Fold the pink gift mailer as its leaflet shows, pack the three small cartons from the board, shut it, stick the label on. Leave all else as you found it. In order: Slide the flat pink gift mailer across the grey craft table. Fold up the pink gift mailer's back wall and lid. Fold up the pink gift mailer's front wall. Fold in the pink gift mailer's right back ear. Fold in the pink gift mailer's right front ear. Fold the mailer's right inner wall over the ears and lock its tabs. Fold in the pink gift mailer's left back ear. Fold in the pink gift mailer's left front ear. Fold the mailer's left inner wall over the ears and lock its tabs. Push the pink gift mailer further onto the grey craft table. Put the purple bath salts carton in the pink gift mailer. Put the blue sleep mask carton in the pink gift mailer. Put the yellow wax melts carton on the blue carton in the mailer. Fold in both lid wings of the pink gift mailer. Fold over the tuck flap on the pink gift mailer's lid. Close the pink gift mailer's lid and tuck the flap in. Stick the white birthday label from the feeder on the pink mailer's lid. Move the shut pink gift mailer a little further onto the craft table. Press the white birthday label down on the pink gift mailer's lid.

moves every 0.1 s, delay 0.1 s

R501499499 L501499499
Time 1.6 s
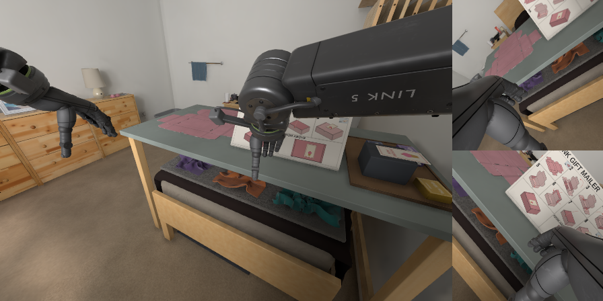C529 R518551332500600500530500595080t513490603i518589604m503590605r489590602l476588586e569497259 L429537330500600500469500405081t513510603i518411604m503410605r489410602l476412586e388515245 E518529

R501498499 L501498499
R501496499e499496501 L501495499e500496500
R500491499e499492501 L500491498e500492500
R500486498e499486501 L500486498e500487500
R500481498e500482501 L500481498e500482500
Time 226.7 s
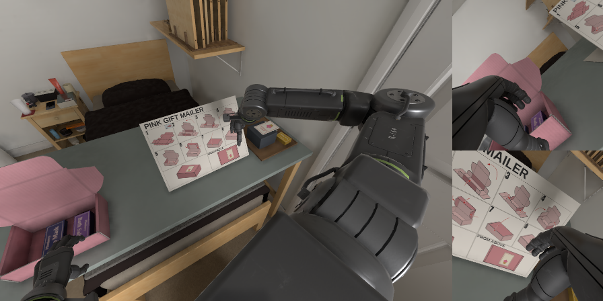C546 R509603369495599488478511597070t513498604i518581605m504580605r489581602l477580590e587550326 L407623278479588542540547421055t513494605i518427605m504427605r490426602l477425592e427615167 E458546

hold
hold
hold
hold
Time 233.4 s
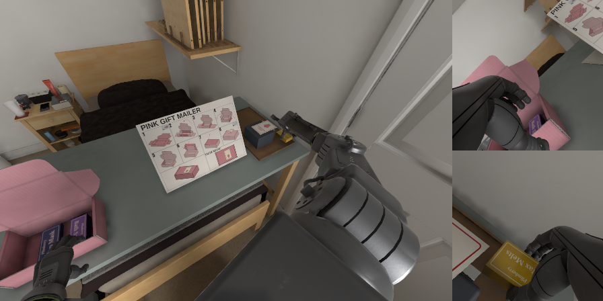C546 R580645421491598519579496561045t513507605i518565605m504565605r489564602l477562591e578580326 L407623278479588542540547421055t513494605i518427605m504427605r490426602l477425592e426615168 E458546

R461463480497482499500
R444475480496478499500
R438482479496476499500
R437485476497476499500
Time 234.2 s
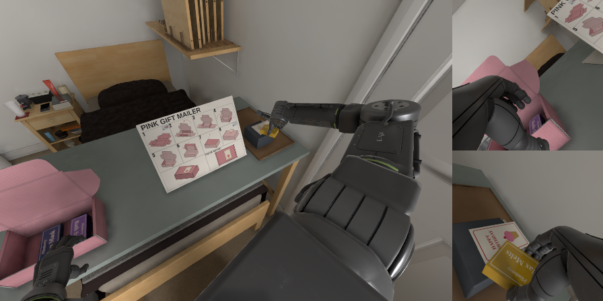C546 R551627407488599510546496589045t513507605i518565605m504565605r489564602l477562591e588555325 L407623278479588542540547421055t513494605i518427605m504427605r490426602l477425592e426615168 E458546

R439489466501475500500
R440489465502475500500
R441490463502475501500
R441491462502475501500
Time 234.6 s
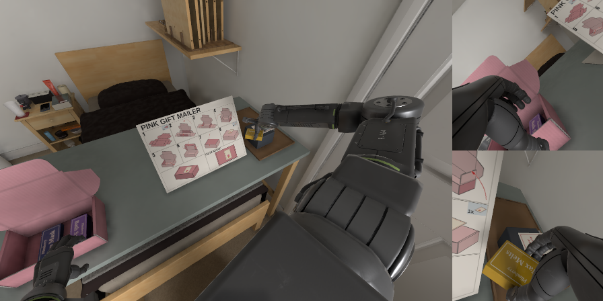C546 R531623397487599508520495598045t513507605i518565605m504565605r489564602l477562591e588554326 L407623278479588542540547421055t513494605i518427605m504427605r490426602l477425592e426615168 E458546

R442492461503475502500t498512499m500497499r501497500e499525498
R442493460503475502500e496529499
R443494459504476503500
R443495458504476504500
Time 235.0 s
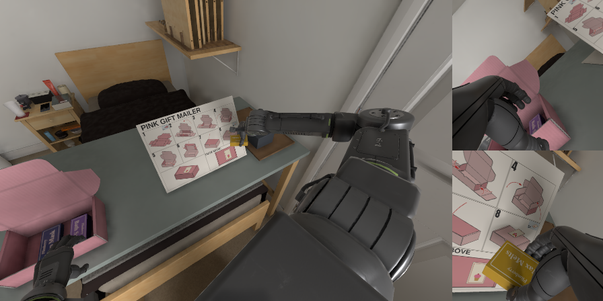C546 R512621385484599506493492599045t513507605i518565605m504565605r489564602l477562591e587562325 L407623278479588542540547421055t513494605i518427605m504427605r490426602l477425592e426615168 E458546

R444496457504476504500
R445498457504476505500
R445500457504476505500
R446501457504476506500
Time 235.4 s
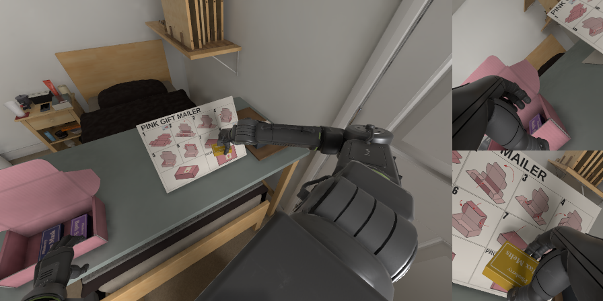C546 R494620371479598506467487594045t512507605i518565605m504565605r490565603l477562591e584574325 L407623278479588542540547421055t513494605i518427605m504427605r490426602l477425592e426615168 E458546

R446502457504476507500
R446504457504477508500t500513499
R446506457503477508500
R446507458503477509500
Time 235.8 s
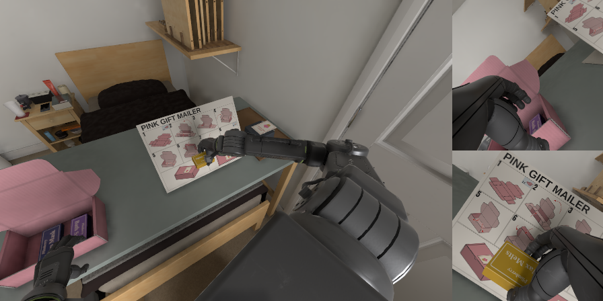C546 R476621358471596504445480581045t512507605i518565605m504565605r490565603l477562591e577586325 L407623278479588542540547421055t513494605i518427605m504427605r490426602l477425592e426615168 E458546

R449508461503478509500
R463506471502484507500
hold
hold
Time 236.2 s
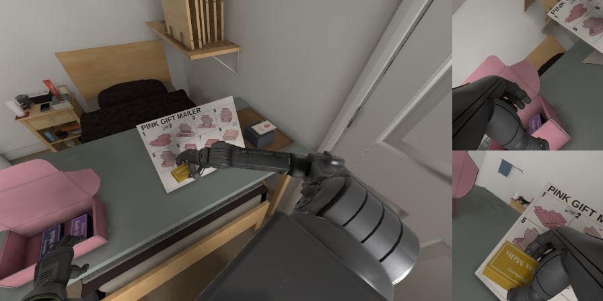C546 R459624344462592498429472564045t512507605i518565605m504565605r490564603l477562591e567596324 L407623278479588542540547421055t513494605i518427605m504427605r490426602l477425592e427615168 E458546

Rt501513499
hold
hold
hold
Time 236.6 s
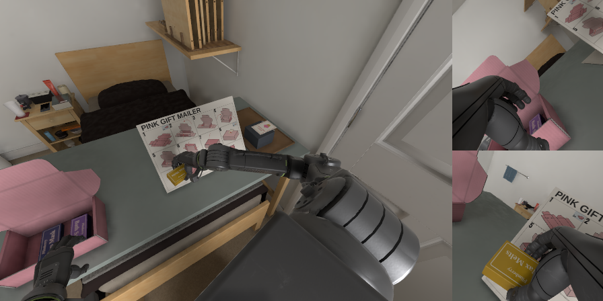C546 R458624344461592498428471563045t513507605i518565605m504565605r490564603l477562591e567596324 L407623278479588542540547421055t513494605i518427605m504427605r490426602l477425592e426615168 E458546

hold
R501500499
hold
R501500500
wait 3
E502500
E518501
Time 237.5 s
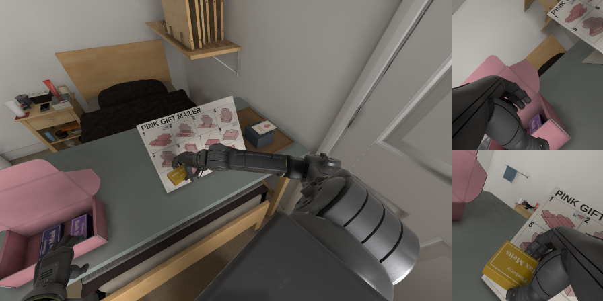C546 R458624344461592498428471563045t513507605i518565605m504565605r490564603l477562591e567596323 L407623278479588542540547421055t513494605i518427605m504427605r490426602l477425592e426615168 E458546

E547504
E581508
E608510
E620511
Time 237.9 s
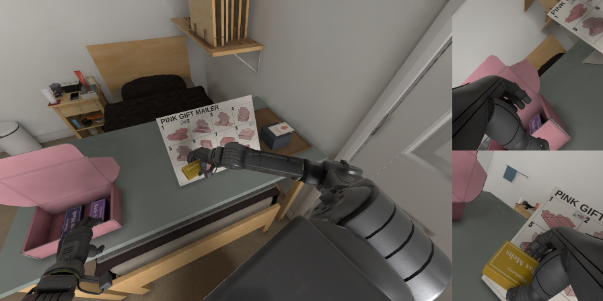C547 R476624349461592504439471574045t513507605i518565605m504565605r490564603l477562591e581596312 L415623292486588545527547416055t513494605i518427605m504427605r490426602l477425592e417615181 E467547

E614511
E590509
E555505
hold
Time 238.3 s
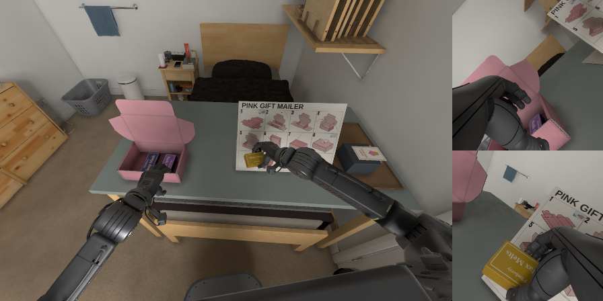C550 R534623347467592521480471594045t513507605i518565605m504565605r490564603l477562591e609595266 L454622325508588546485547413055t513494605i518427605m504427605r490426602l477425592e404614225 E495550

hold
hold
hold
hold
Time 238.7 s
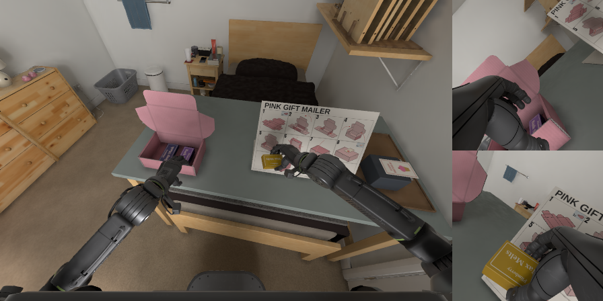C550 R544623344469592524489471595045t513507605i518565605m504565605r490564603l477562591e612595256 L462622329512588545477547415055t513494605i518427605m504427605r490426602l477425592e403614234 E500550

hold
B500501500
B502506498
B504516495
B506527492
B509536489
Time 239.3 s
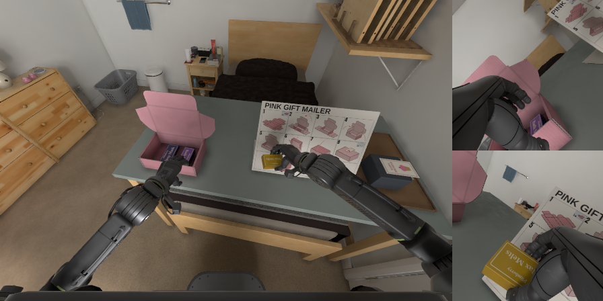C550 R544623344469592524489471595045t513507605i518565605m504565605r490564603l477562591e610595256 L462622329512588545477547415055t513494605i518427605m504427605r490426602l477425592e402614235 E500550

B512545486
B514553484
B515558483
B516562481
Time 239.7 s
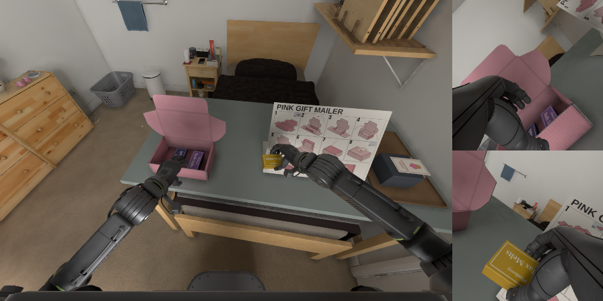C550 R544623344469592524489471595045t513507605i518565605m504565605r490564603l477562591e611595256 L462622329512588545477547415055t513494605i518427605m504427605r490426602l477425592e403614235 E500550

B517564480
B517565480
B516564481
B516561482
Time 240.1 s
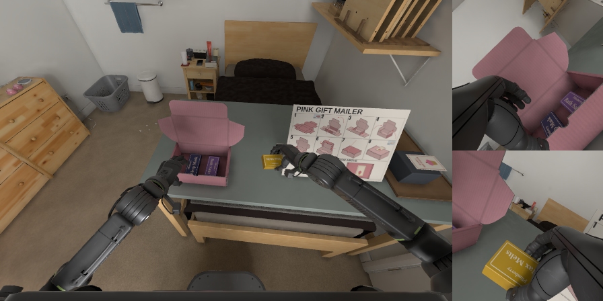C550 R544623344469592524489471595045t513507605i518565605m504565605r490564603l477562591e612595256 L462622329512588545477547415055t513494605i518427605m504427605r490426602l477425592e404614235 E500550

B515557483
B513550485
B510542487
B508533490
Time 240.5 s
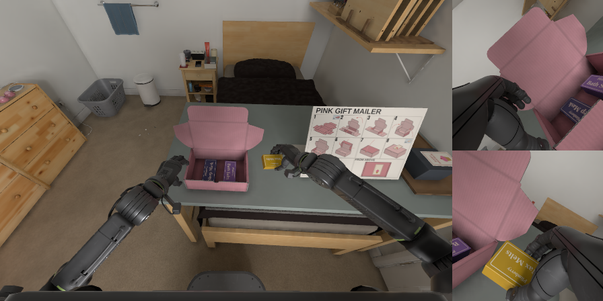C550 R545623344470592524489471595045t513507605i518565605m504565605r490564603l477562591e613595255 L463622329512588545477547415055t513494605i518427605m504427605r490426602l477425592e404614234 E500550

B506524493
B504513496
hold
hold
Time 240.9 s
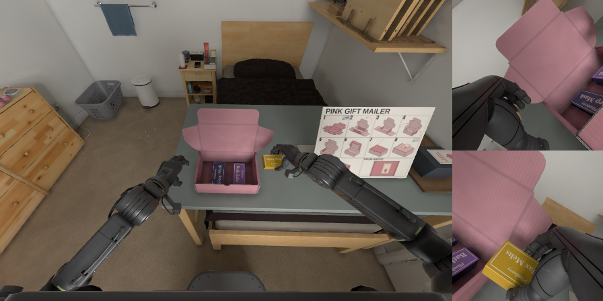C550 R545623344470592524489471595045t513507605i518565605m504565605r490564603l477562591e613595255 L463622329513588545477547415055t513494605i518427605m504427605r490426602l477425592e405614234 E500550

hold
hold
R498499499
hold
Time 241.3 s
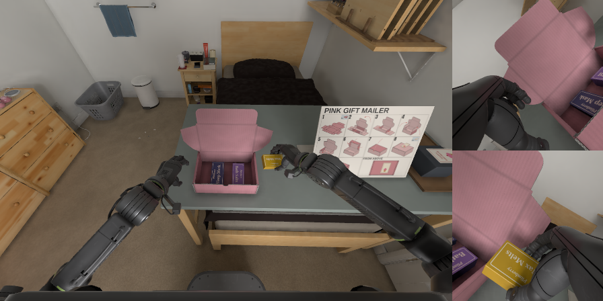C550 R544623344469592524489471595045t513507605i518565605m504565605r490564603l477562591e611595256 L462622329512588545477547415055t513494605i518427605m504427605r490426602l477425592e403614234 E500550

hold
hold
R481506498505499502500 L490504514501502498500t500502500i500499500m500498500r500499500l500499500
R461513498509499503500 L478509530501505497500
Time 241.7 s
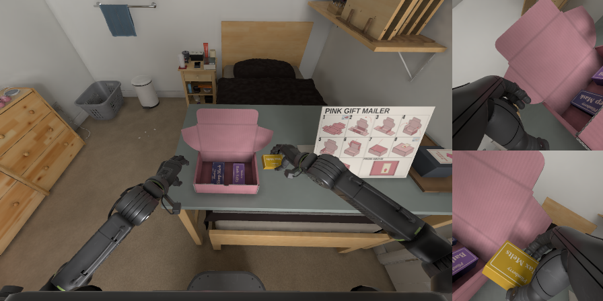C550 R544623344469592524489471595045t513507605i518565605m504565605r490564603l477562591e612595255 L462622329512588545477547415055t513494605i518427605m504427605r490426602l477425592e403614234 E500550

R444516499511501503500 L468512543501506496500
R438515500510505501500 L464512547502507495500i500499500
R436511500507509499500 L463512548502507494500
R435508500503512498500 L464512548502507494500
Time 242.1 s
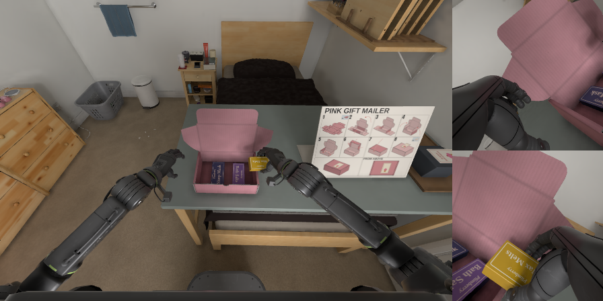C550 R530628344467588534490462592045t513507605i518565605m504565605r490564603l477562591e600608255 L455626340518587545473548417058t512496605i518426605m504425605r490425602l477424592e396608241 E500550

R435503501498513496500e421533516 L468511550502506495500
R435501503493513496500e420522524 L474509551502505496500
R436498505488510496500 L492505546
R441501506484506496500 L509501537
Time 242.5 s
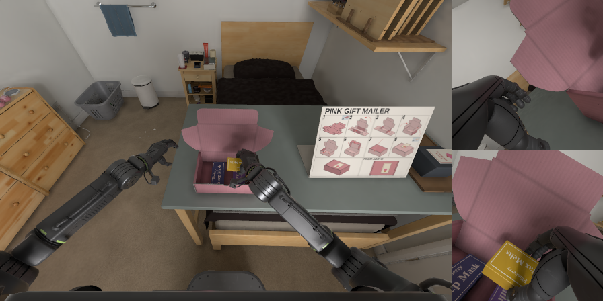C550 R509630345476590537502462592045t513507605i518565605m504565605r490564603l477562591e575621259 L446630357527585545470552420058t512496605i518425605m504425605r490425602l477424592e390598254 E500550

R457516508482502497500 L516499522
R475533508481499499500 L513498510501500500500
R490542508483498500500
R498541507486497501500 L503499500
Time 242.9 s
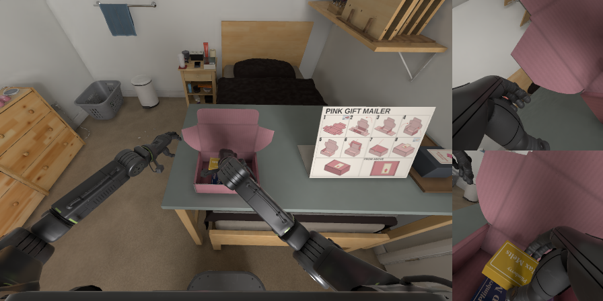C550 R493637347481596518505483598045t513507605i518565605m504565605r490564603l477562591e555620268 L448630366529585545469553421058t512496605i518425605m504425605r490425602l477424592e394598262 E500550

R501533506489498501500
R501525504492498500500
R501515502
hold
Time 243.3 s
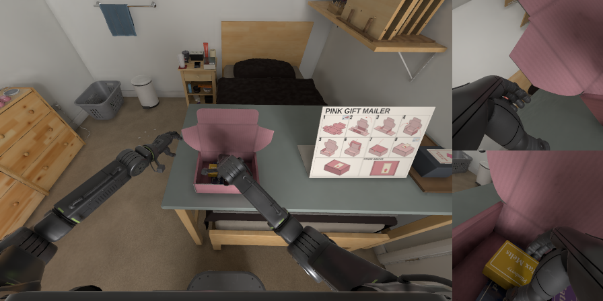C550 R492647349480598506503495600045t513507605i518565605m504565605r490564603l477562591e554620269 L448631366528584546469553421058t512496605i518425605m504425605r490425602l477424592e394599262 E500550

hold
hold
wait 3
R502499499 L503498499
hold
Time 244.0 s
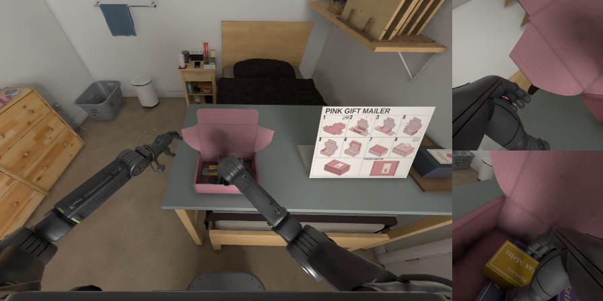C550 R492649349480598504502496600045t513507605i518565605m504565605r490564603l477562591e553619270 L448631366528584545469553421058t512496605i518425605m504425605r490425602l477424592e394599262 E500550

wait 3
Rt499510500i500496500r500498500
Rt500503500i500499500m500499500r500499500
Rt500499500i500501500m500501500r500501500l500501500
Rt500499500i500501500m500502500r500501500l500502500
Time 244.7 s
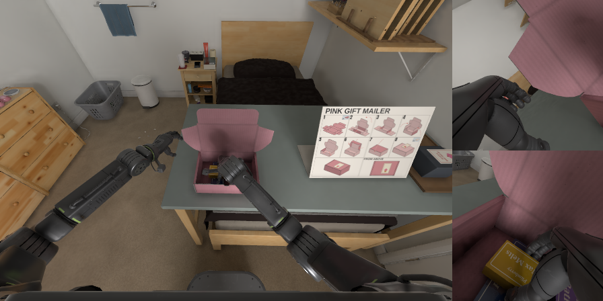C550 R493649349480598504502496600047t514506605i518566605m504566605r489565603l477562591e554619270 L449630366528584546469553421058t512496605i518425605m504425605r490425602l477424592e394599262 E500550

Rt500498500i500502500m500502500r500502500l500503500
Rt500498500i500502500m500503500r500503500l500503500
Rt500495500i500507500m500507500r500507500l500507500
Rt500494500i500510500m500510500r500512500l500513499
Rt499497500l500512499
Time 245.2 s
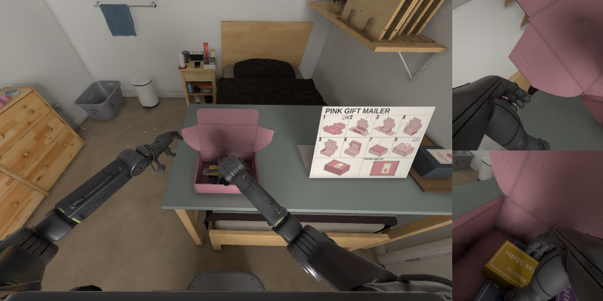C550 R493649349480598504502496600059t513501605i518573605m504573605r489572603l477571592e554619270 L449630366528584546469553421058t512496605i518425605m504425605r490425602l477424592e394599263 E500550

Rt499500500r500506499
hold
Rl500501500
R501496498501500500500
R501477495506501500500e505500498
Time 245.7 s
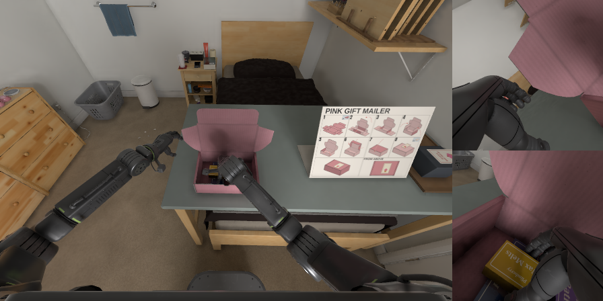C550 R493649349480598504502496600064t513501605i518577605m504577605r489578602l477579590e554619270 L449630366528584546469553421058t512496605i518425605m504425605r490425602l477424592e394599263 E500550

R504457491513503500500e509502495
R515446489517503500500
R529448490518502500500
R547463495515499499500
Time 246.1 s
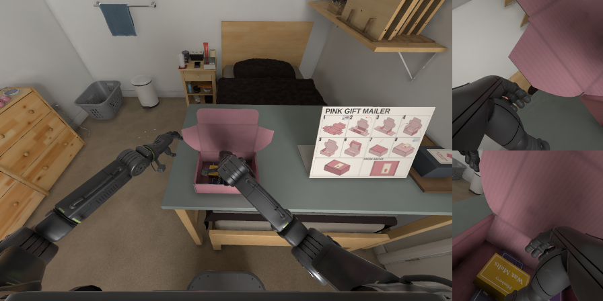C550 R495636347481596518504483598064t513501605i518577605m504577605r489578602l477578591e556620268 L449630366529584546469553421058t512496605i518425605m504425605r490425602l477424592e394599262 E500550

R561480499511498499500
R569492502508496499500
R572498502506496499500e565486481
R572499504507495498500
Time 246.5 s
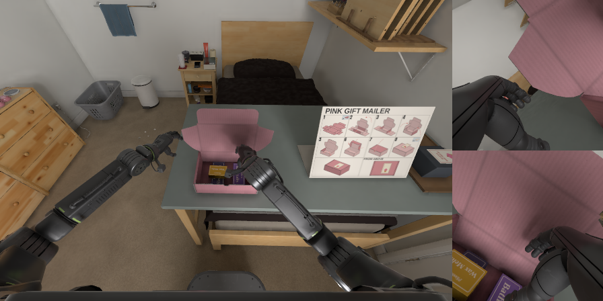C550 R517629348481593530501470595064t513501605i518577605m504577605r489578602l477578591e577619261 L449630367529584546469553421058t512496605i518425605m504425605r490425602l477424592e394599263 E500550

R572500505508494498500
R572501507511493497500
R571501510513491497500
R569502515514490497500
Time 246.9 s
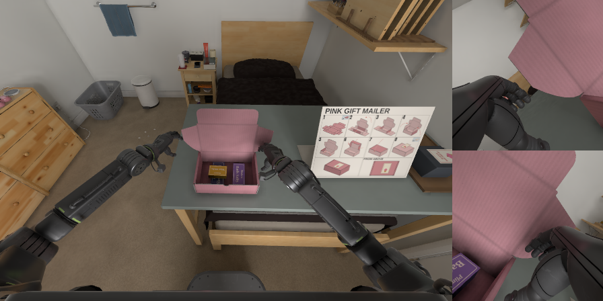C550 R537630350481591537494461592064t513501605i518577605m504577605r489578602l477578591e592613256 L449630367529584546469553421058t512496605i518425605m504425605r490425602l477424592e394599263 E500550

R562502521514490497500
R536501529512492497500
R509500534
R493499527
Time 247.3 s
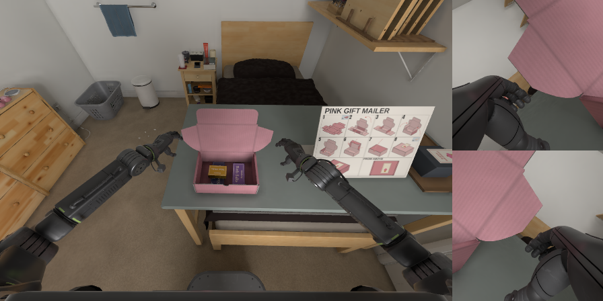C550 R554631358479585548483449584064t513501605i518577605m504577605r489578602l477578591e606603252 L449630367528584546469553421058t512496605i518425605m504425605r490425602l477424592e394599263 E500550

L499500499
R496498504501500500500
hold
hold
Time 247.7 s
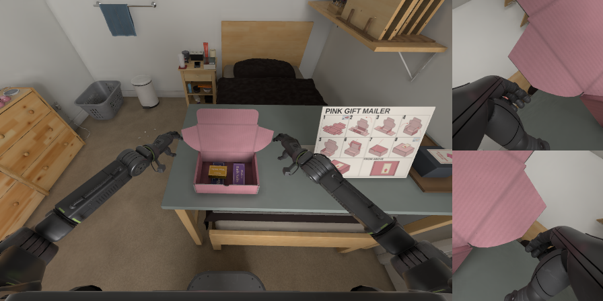C550 R553630364479585549482447583064t513501605i518577605m504577605r489578602l477578591e604604258 L449630366528584545469553421058t512496605i518425605m504425605r490425602l477424592e394599262 E500550

hold
R493500499t500501500r500497500l500498501 L504500498
R487500497t500509500i500495500m500497500 L509499495
R488499497t500501500i500498500 L512499486
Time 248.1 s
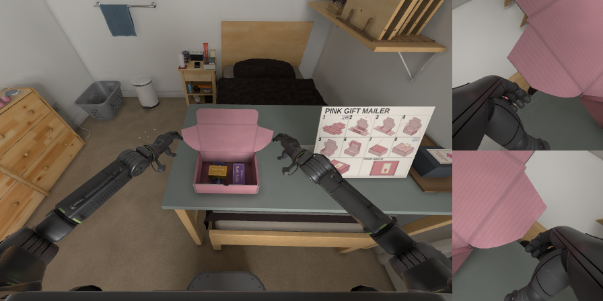C550 R551630364479584549482447583063t513501605i518577605m504577605r489577602l477577591e603604258 L449631366528584545469553421058t512496605i518425605m504425605r490425602l477424592e394599262 E500550

R493499497t500505500i500496500 L513499476
Rt500498499i500501500 L513499470
Ri500501500 L515499468
Rt500498500i500501500 L520499470
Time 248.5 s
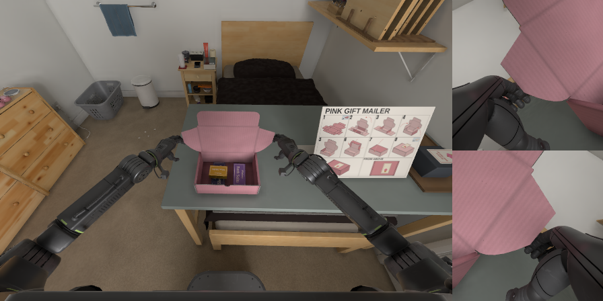C550 R549630363479584549482447583056t513505605i518574605m504575605r489575602l477576591e601606258 L453630359528584546470553421058t512496605i517425605m504425605r490425602l477424592e396603258 E500550

L524499473
L529499477
L533499482
L534500488
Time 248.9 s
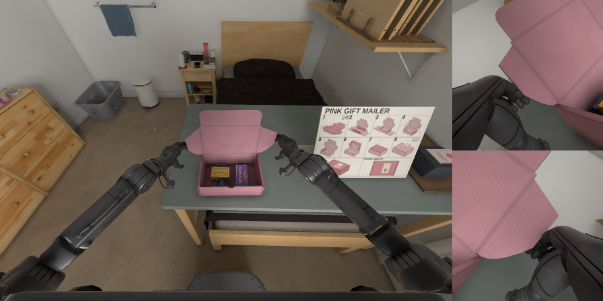C550 R549630363478584550483447583058t513504605i516575605m504575605r489575602l477576591e601606258 L460630351529584546470553421058t512496605i516426605m504425605r490425602l477424592e399608251 E500550

Ri502500500 L532500494i503499500
Ri502500500 L523500497
L513499498
Li502498500
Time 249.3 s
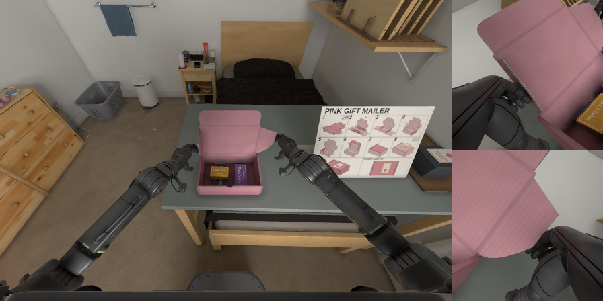C550 R549630363478584549483447583058t513504605i517575605m504575605r489575602l477576591e601606258 L469630349528584546470553421058t512496605i518427605m504425605r490425602l477424592e406614250 E500550

Ri502500500 L502499499i502497500
hold
hold
hold
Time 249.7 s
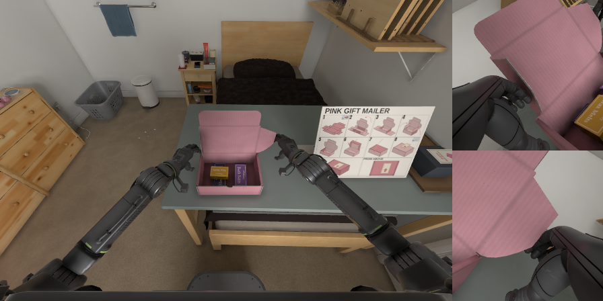C550 R549630363479584549483447583058t513504605i518575605m504575605r489575602l477576591e601606258 L470630349528584546470553421058t512496605i518427606m504425605r490425602l477424592e407614250 E500550

Li501496499
hold
R499499497500494499500 Li501495499
R500499493500487499500i500499500
R503499486500486500500
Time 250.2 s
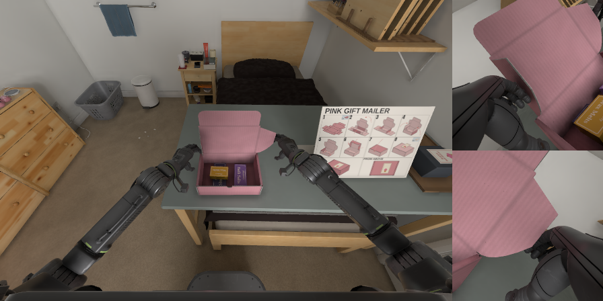C550 R549630363477584549480447582058t513504605i518575605m504575605r489575602l477576591e602605258 L470630349528584546470553421058t512496605i518426605m504425605r490425602l477424592e407614250 E500550

R505500478500489500500 Li500495500
R500500473
R493500471
R485499473i500500501 Li501498500
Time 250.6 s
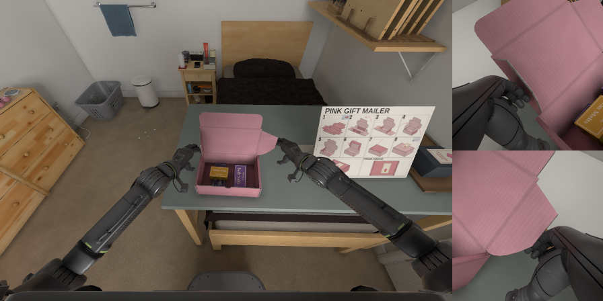C550 R549630355472584546471447580058t513504605i518574605m504574605r489575602l477576591e610598255 L470630349528584546470553421059t512496605i517424605m504425605r490425602l477424592e407614250 E500550

R478499475e494511486
R473499479i501501500 L502500498
R470499483 L505500495500499500500i501498501
R468499489 L507501492i502499501
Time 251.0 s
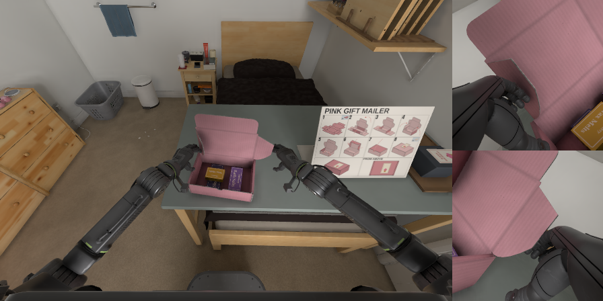C550 R543631349471584546471447580058t513504605i517574606m504574605r489575602l477576591e608601251 L471630349528584546470553421059t512496605i517424605m504425605r490425602l477424592e407614250 E500550

R468499494 L508501491500498500500
R475499497 L506501493
L504500495
Li499501499
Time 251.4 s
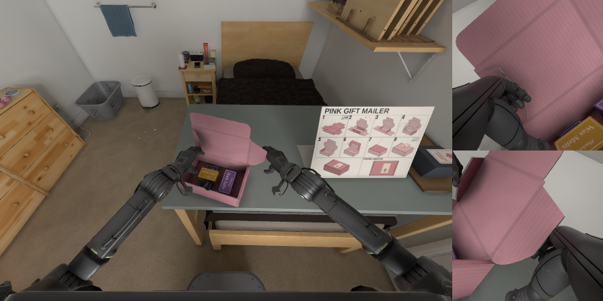C550 R534630347471584546471447579058t513504605i518575605m504574605r489575602l477576591e602607251 L473631346527584546471553420059t512496605i519423606m503426605r490425602l477424592e410617248 E500550

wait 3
Ri499500500
hold
L499500499
hold
hold
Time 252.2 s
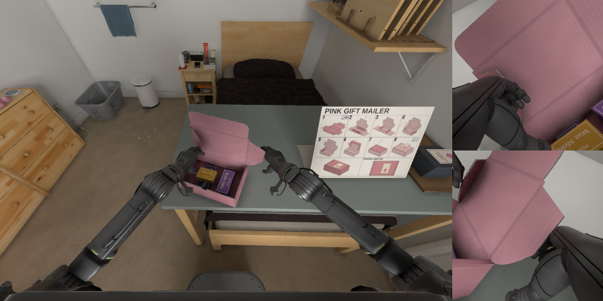C550 R533630347471584546470447579058t513504605i518575605m504574605r489575602l477576591e602607251 L473631346527584546471553420058t512496605i518425605m503425605r490425602l477424592e410617248 E500550

L495500497500507503500t500498500i500505500m500504500r500504500l500504500
L492500495500514506500t500492500i500511500m500510500r500509500l500509500
L489500493501520508500t500490500i500507500m500510500r500510500l500509500
L487500492501522508500t500491500i500505500m500505500r500505500
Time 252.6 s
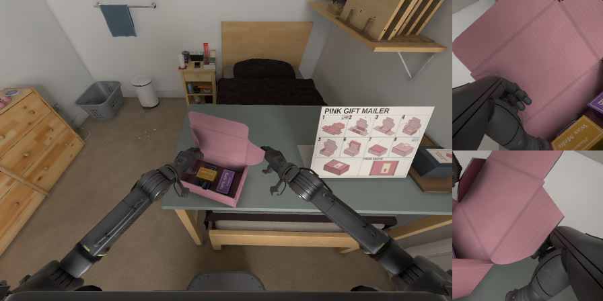C550 R533630347471584546471447579058t513504605i517575605m504574605r489575602l477576591e602607251 L472631345528585544462552423048t512492605i518432605m503432605r490431602l478431593e406614249 E500550

R499500499 L487500492500523509500t500498500i500502500r500503500
L487499493500523509500t501488498i500510499m500504499
L487500494500523509500t502475493i499517497m500509498
L487500495500523509500t503469490i499518496m500510498
